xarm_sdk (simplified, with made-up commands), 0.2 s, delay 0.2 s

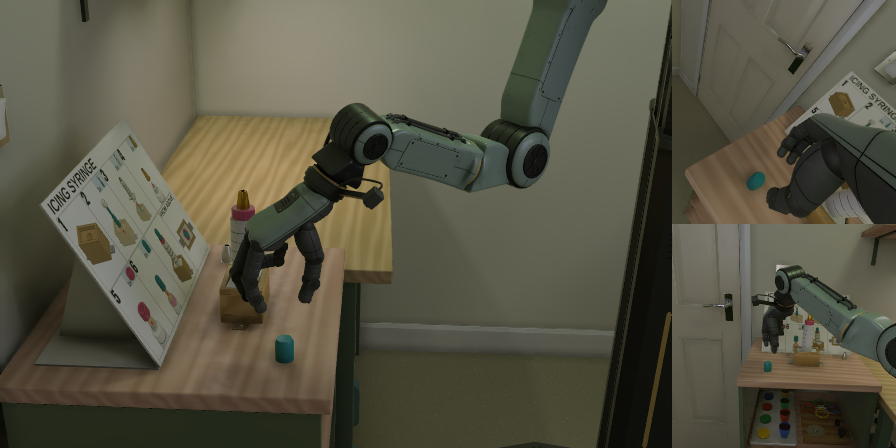R 458 453 100, -1 -1 -100, 86 50 -1, 49, tips 19 22 149, 31 90 150, 8 90 150, -13 48 79. Camera 100 1519 703, 23 -89 -40, -97 -26 1
arm.set_servo_cartesian([458.4, 453.2, 99.8, -179.4, 0.4, 120.3])
arm.set_gripper_position(359)
arm.move_thumb(19.1, 22.3, 148.6)
arm.move_index(30.9, 90.1, 149.8)
arm.move_middle(8.0, 89.9, 149.7)
arm.move_ring(-13.3, 48.4, 79.4)

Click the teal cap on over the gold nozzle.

arm.set_servo_cartesian([454.9, 457.5, 69.4, -179.9, 0.2, 124.0])
arm.move_thumb(18.8, 22.2, 148.6)
arm.move_index(31.0, 90.3, 149.7)
arm.move_ring(-13.3, 48.5, 79.0)
